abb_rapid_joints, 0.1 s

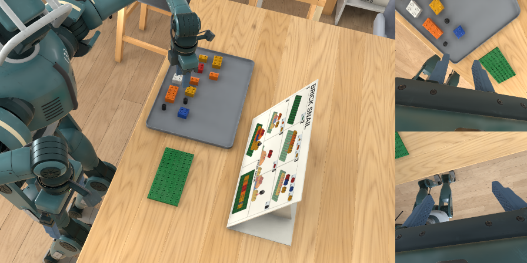R joints 2 124 25 107 -48 102 -151, 325 -354 326, 0 0 -100, 0 -100 0, 110. L joints 112 48 -92 107 -72 100 -83, 419 201 208, 0 0 -100, 60 -80 0, 43. Torso joints 432. Base. Camera 645 -718 1241, -10 58 -81, 96 28 8
T_ROB_R: MoveAbsJ [1.9,124.3,25.3,106.7,-48.4,101.7,-151.5], vmax, fine, tool0;
T_ROB_R: g_MoveTo 110.0;
T_ROB_L: MoveAbsJ [112.0,48.3,-91.6,107.1,-71.6,99.6,-82.8], vmax, fine, tool0;
T_ROB_L: g_MoveTo 43.3;
Set_torso [432.1];
Set_base [0.0,0.0,0.0];

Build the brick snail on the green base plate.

T_ROB_R: MoveAbsJ [1.8,124.4,25.3,106.7,-48.4,101.7,-151.5], vmax, fine, tool0;
T_ROB_L: MoveAbsJ [111.6,56.2,-93.3,107.4,-73.8,100.5,-80.6], vmax, fine, tool0;
Set_base [-0.2,0.1,0.0];
